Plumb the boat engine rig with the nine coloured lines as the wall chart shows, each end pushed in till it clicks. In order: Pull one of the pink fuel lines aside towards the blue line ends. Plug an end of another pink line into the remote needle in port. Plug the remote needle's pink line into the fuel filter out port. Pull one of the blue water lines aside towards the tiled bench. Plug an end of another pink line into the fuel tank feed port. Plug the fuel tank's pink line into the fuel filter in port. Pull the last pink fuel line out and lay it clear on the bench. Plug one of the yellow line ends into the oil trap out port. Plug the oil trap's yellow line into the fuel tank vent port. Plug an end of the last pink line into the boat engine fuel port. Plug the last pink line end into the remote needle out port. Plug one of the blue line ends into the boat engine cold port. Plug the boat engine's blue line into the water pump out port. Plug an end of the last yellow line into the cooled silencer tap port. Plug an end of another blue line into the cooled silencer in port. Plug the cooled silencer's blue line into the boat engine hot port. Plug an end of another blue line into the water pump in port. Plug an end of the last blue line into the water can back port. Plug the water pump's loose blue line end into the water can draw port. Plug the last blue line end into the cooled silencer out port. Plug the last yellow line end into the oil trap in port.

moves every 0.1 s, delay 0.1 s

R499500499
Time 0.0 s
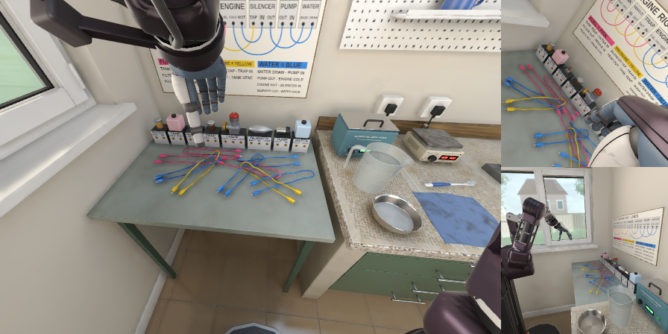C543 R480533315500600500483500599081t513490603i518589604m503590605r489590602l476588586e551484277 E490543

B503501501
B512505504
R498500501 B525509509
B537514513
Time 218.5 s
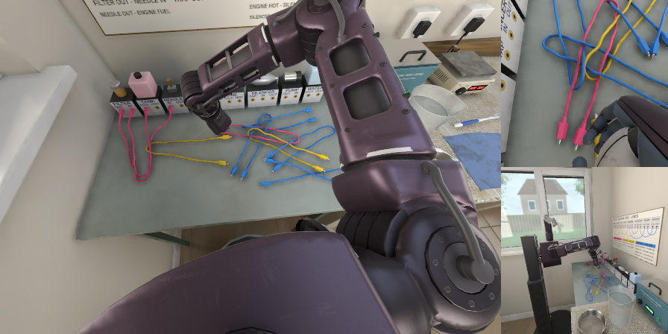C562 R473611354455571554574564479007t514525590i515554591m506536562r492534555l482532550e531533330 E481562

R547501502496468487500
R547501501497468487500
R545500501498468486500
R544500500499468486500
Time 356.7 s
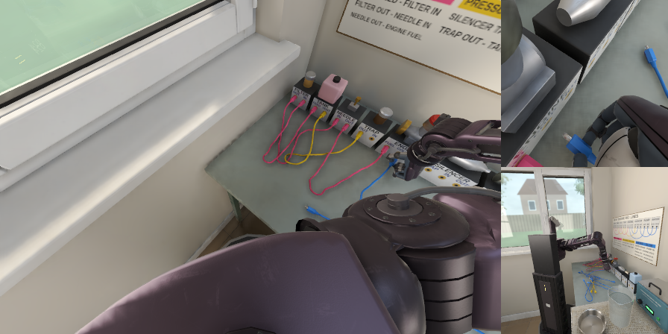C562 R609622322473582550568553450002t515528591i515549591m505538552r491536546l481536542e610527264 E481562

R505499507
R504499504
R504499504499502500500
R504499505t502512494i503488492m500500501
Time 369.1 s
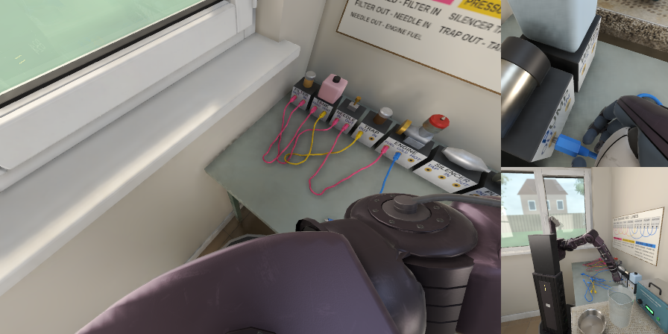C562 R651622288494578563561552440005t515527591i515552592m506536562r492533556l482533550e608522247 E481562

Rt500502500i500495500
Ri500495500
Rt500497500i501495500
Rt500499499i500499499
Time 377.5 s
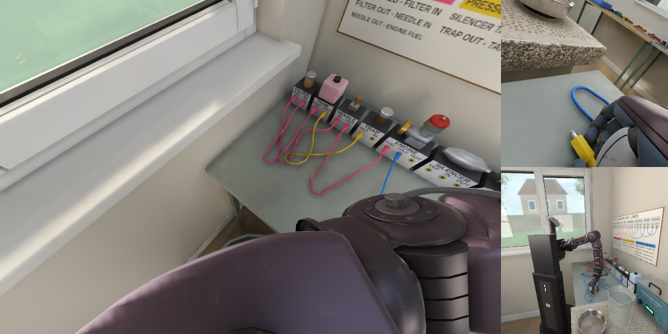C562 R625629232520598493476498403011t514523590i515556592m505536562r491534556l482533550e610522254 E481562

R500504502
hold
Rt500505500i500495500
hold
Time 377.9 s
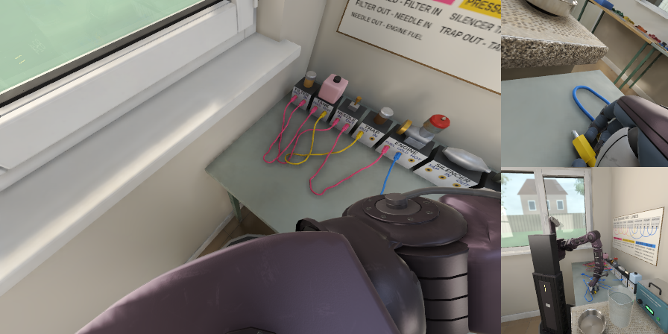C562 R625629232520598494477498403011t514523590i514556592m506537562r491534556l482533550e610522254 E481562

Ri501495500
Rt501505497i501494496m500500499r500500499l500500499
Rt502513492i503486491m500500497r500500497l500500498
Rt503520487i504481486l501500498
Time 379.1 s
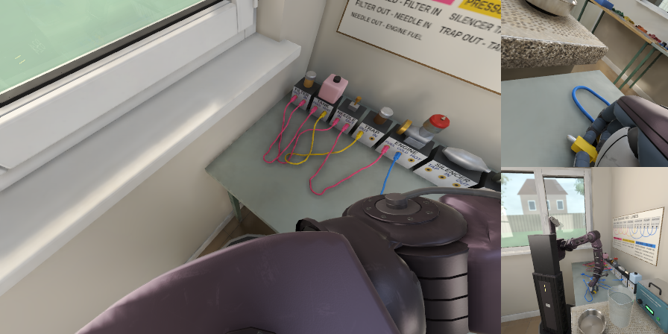C562 R625629231520598494477498403001t515530589i515550591m505539559r492534550l482533545e610522254 E481562

hold
Rt503517490m500500498r500501498l500501499
R500502503
R500498503
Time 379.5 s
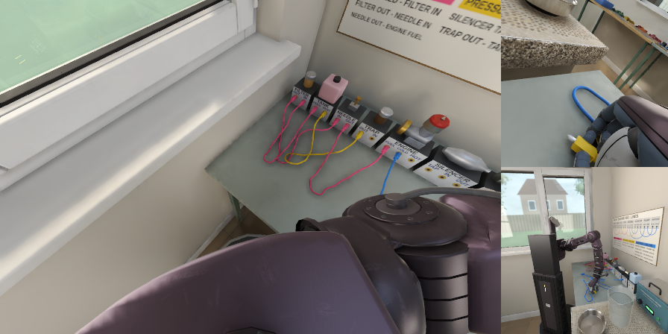C562 R625629232520598494477499403002t515530589i515550591m505540556r492535547l482534543e609522254 E481562

R499492503501500497500
R498483501499500494500
R498475500498500489500t502514492i503485490m500500498r500501499l500501499
R498471500497500485500t501509496i502489494
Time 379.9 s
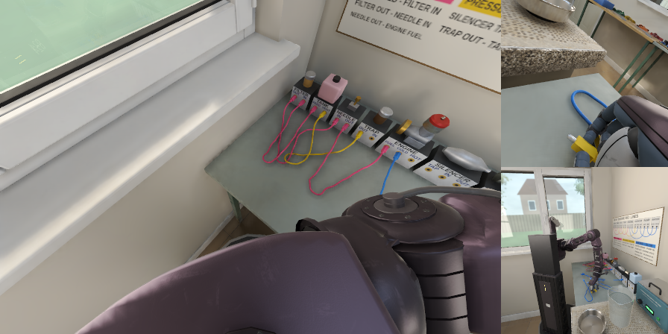C562 R625625232525597494477499403002t515530589i515550591m505539555r492536547l482534543e608519253 E481562

R498474501497500485500t501505498i501492496
R499485501498500491500m500499499
Rt502507497m500499499
Rt502510496i502490496
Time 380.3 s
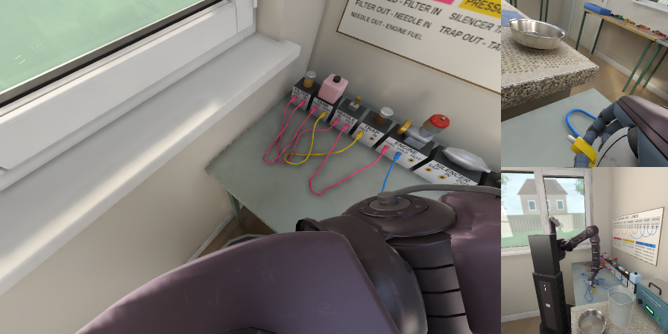C562 R625617232540591491477500403003t515528590i515550590m505539553r492536546l481535542e605513254 E481562

hold
hold
hold
R498499500
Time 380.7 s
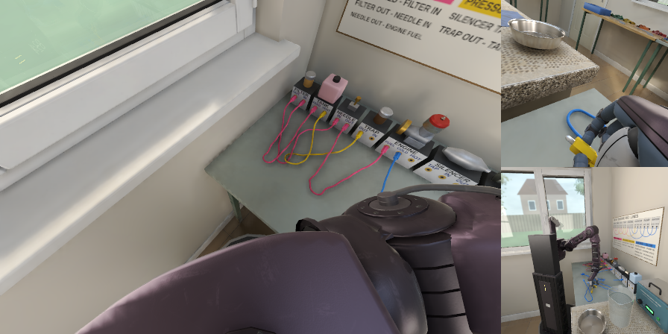C562 R625617232539591491477500403003t515528590i516549591m505538553r492536546l481535542e605513254 E481562

R497499500
hold
hold
hold
R485497492492506502500
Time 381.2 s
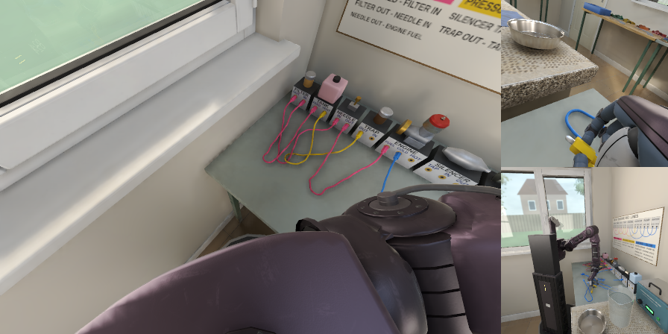C562 R625617232539591491477500403003t515528590i516549591m505538553r492536546l481535542e605512254 E481562

R472493485486513504500e504507507
R468485488488519507500
R474478498495521509500t502513493i501489493r500500501l500500501
R486474514505519509500t503515492i502487492
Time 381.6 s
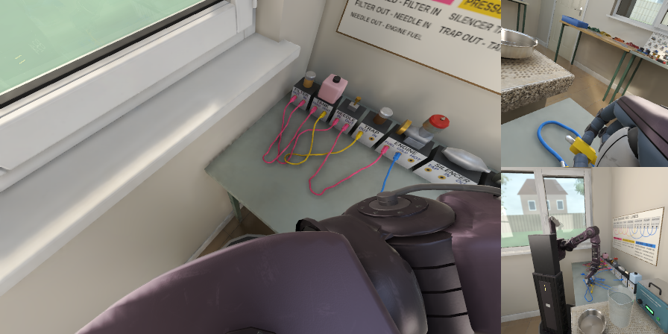C562 R615613227530591472460485409003t515528590i517549591m505538553r492536546l481535542e604511253 E481562

R498474527514514506500t503517490i501485490
R504478536517509503500t504518489i500483488
R504481540516504502500t504520488i503481487
R501487543514500502500t504521487i504481486e493494486
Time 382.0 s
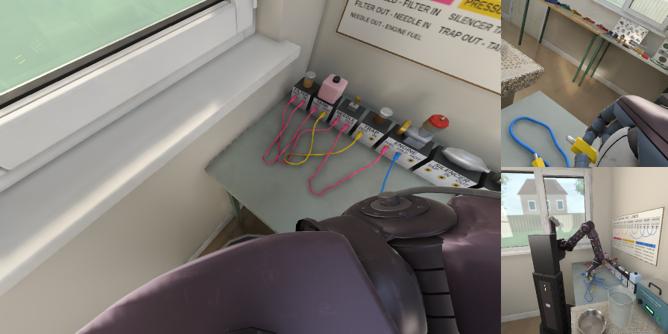C562 R614604238518597483446496416002t515529589i516549591m505538553r492536547l481535543e599503245 E481562

R499490544513497501500e497499491
R497494543511495501500
R496495544510493501500
R495497544509493501500t504519489i504482487
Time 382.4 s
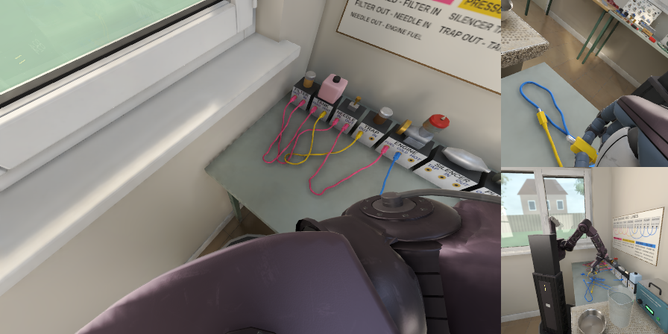C562 R614600254517599499448508415001t515530589i516549591m505538553r492536547l481535543e598502243 E481562

R495496544509492502500t503515492i503485490r499500499
R495496544509492502500t504517490i504483488
R495496544509492502500t503514493i503487492l500500499
R495497544509492502500t502510495i502489494m500500499e508512509
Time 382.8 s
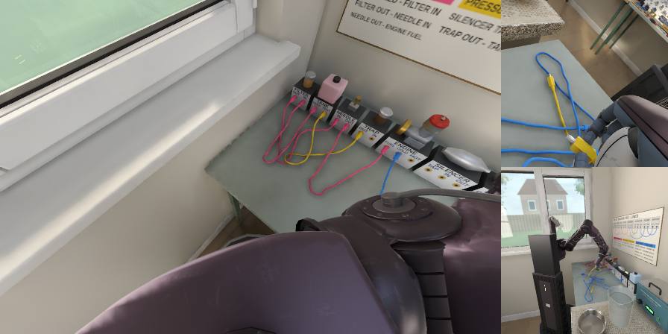C562 R612599274513598514459518411001t515530589i515549591m505538553r491536547l481535543e600505247 E481562

R495497541508493502500i502490494e507509512
R496498527505495501500t502509496i502491495l501500500e504504511
Rm500500501
hold
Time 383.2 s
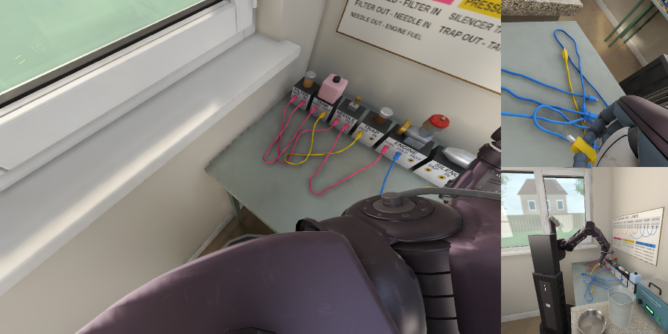C562 R611598287509597523465525410002t515529590i515549591m505538552r491536546l481535542e602507251 E481562

hold
hold
hold
R503502506503489498500
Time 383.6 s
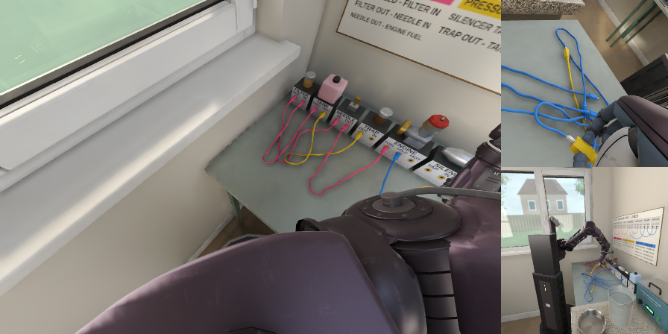C562 R611598287509597524466525409002t515529590i516549591m505538553r491536546l482535542e602507251 E481562

R508504512505477495500
R510505515507470494500
R510505515507470494500
R510509515508470495500
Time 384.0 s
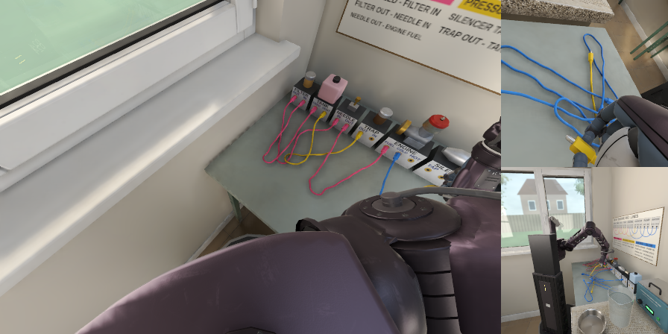C562 R614600292506594533496533406002t515529590i516549591m505538553r491536546l482535542e602507251 E481562

R511513515508470496500
R511520515509470498500t502511495i502490494
R511525515508471499500t502514493i502488492
R510529514508473499500t503516492i501485491
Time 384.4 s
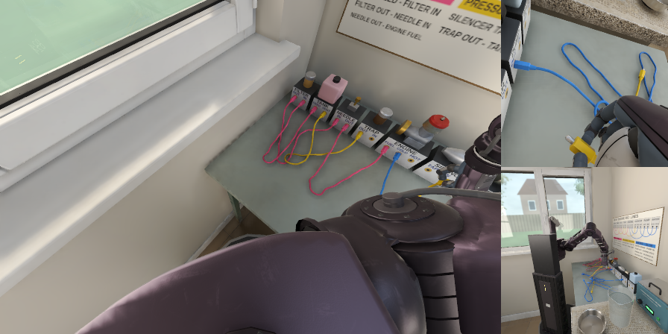C562 R618606298494590544535543417002t515529590i519549591m505538553r491536546l482535542e604512252 E481562

R510530514508474500500t504517490i500484488
R510530514508475501500t504519488i504482487
R510528513507477501500t504521487i505481486
R506519508505485500500t503521487
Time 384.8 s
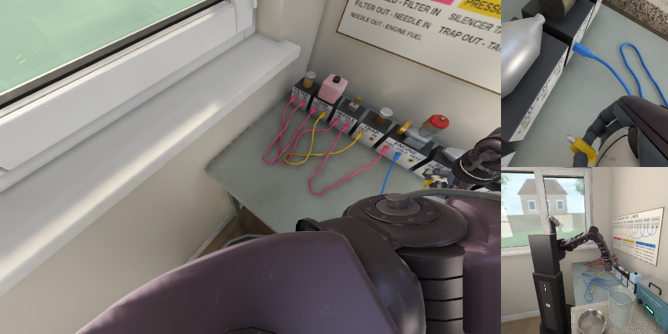C562 R622618304476585548561551439002t516530589i515549591m505538553r491536546l482535542e608520254 E481562

R502507503502494500500e503508500
Rt502519489i504482487e501504498
Rt502514493i503486491m500500499
Rt502509496i502490494
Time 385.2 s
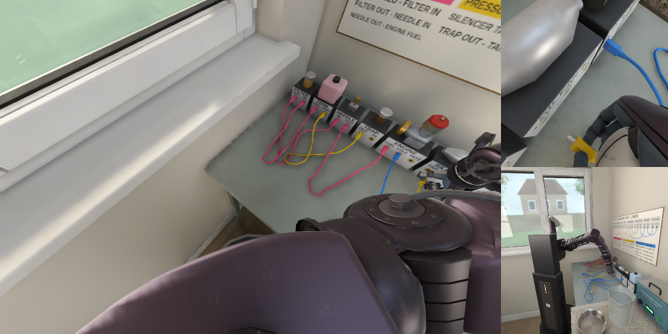C562 R623621305471583548566553447001t515530589i515549591m505538553r491536546l482535542e609521254 E481562

R501500504501500499500i502490495
R507501511503499497500t501509496
R510501515503499497500
R509501514502500498500
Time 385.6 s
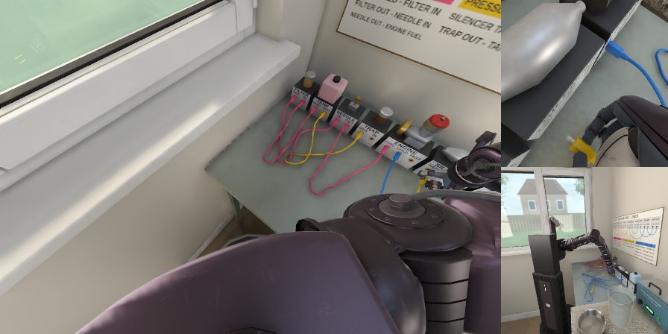C562 R625621308473583549567553449002t515529590i517549592m505538552r491536546l482535542e609523256 E481562

R507499510
R505499506500501500500
R503499503
Rt503512494i501488492m500500501
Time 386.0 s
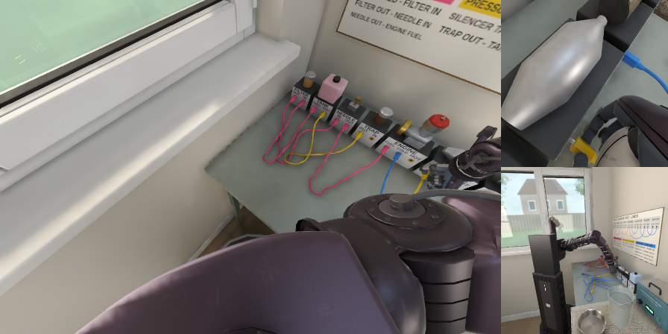C562 R628621311474582550567553449002t515529590i517549592m505538552r491536546l482535542e609524257 E481562

Rt503514493i501486491
Rt504516491i503484489
Rt504518490i503483488
Rt504521487i504480485
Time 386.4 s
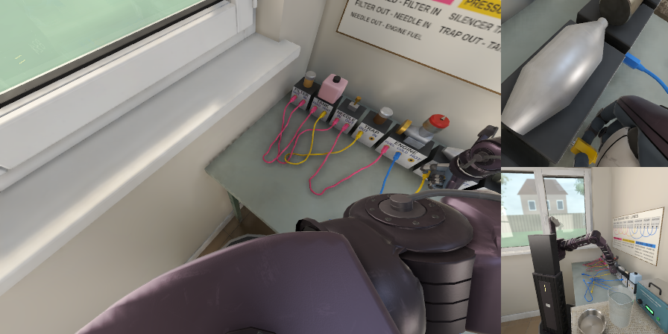C562 R629621311474582550567553448002t514529590i515549591m505538553r491536546l482535542e610524257 E481562

R501499502499501500500t505521487
R502498504499502501500
R503498506499503501500
R504498507
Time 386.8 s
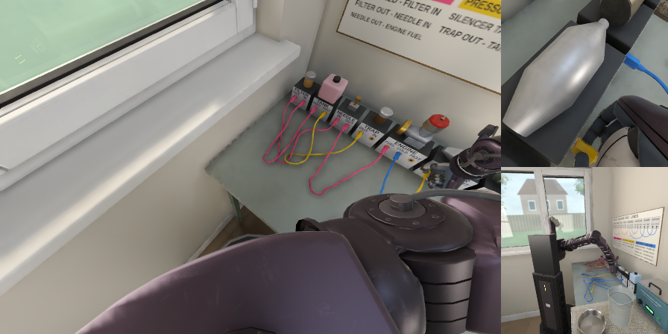C562 R629621312474583550566553447001t514530590i515549591m505538553r491536546l482535542e610525258 E481562

R505499508499501500500
R505499507500501499500
R504499505505504496500
R503499503510507492500
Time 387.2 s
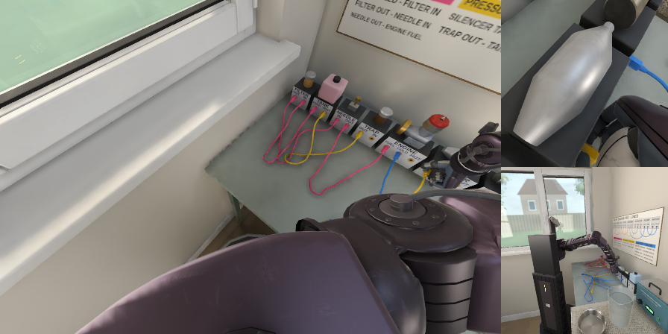C562 R630621313475583550565553445001t513530589i515549591m505538553r491536546l482535542e610525259 E481562

R502499503512509490500
R502499503511509490500
R502499504508506493500
R502498504
